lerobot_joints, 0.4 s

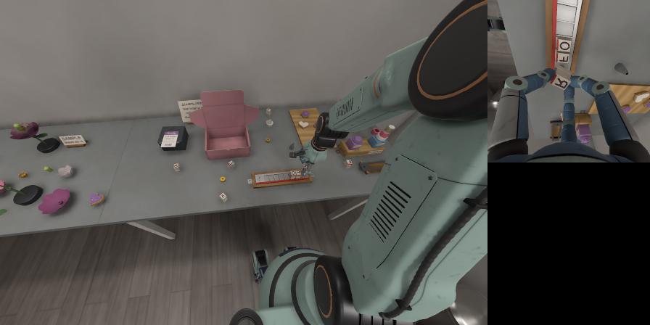R joints 13 16 126 1 24 7, 387 -101 109, 11 -5 -99, 93 -36 12, 17, tips 0 -33 148, 7 5 146, -7 5 146. Torso joints 283. Base. Head -6 57. Camera 41 203 700, 54 -5 -84, -10 -100 0
{"j1.pos": 13.3, "j2.pos": 16.5, "j3.pos": 125.7, "j4.pos": 1.0, "j5.pos": 24.0, "j6.pos": 7.0, "grip.pos": 12, "thumb_x.pos": 0.0, "thumb_y.pos": -32.8, "thumb_z.pos": 147.9, "index_x.pos": 6.8, "index_y.pos": 5.0, "index_z.pos": 146.2, "middle_x.pos": -6.9, "middle_y.pos": 4.8, "middle_z.pos": 146.2, "t1.pos": 282.8, "forward.pos": 0.0, "left.pos": 0.0, "turn_left.pos": 0.0, "pan.pos": -5.6, "tilt.pos": 57.4}

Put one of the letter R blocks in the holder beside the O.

{"j1.pos": 4.3, "j2.pos": 22.2, "j3.pos": 121.0, "j4.pos": -0.2, "j5.pos": 30.2, "j6.pos": -5.6, "grip.pos": 1, "thumb_x.pos": 0.0, "thumb_y.pos": -23.8, "thumb_z.pos": 145.8, "index_x.pos": 2.9, "index_y.pos": -0.4, "index_z.pos": 143.3, "middle_x.pos": -2.9, "middle_y.pos": 0.2, "middle_z.pos": 143.2, "t1.pos": 282.8, "forward.pos": 0.1, "left.pos": -0.1, "turn_left.pos": 0.0, "pan.pos": -5.6, "tilt.pos": 57.4}
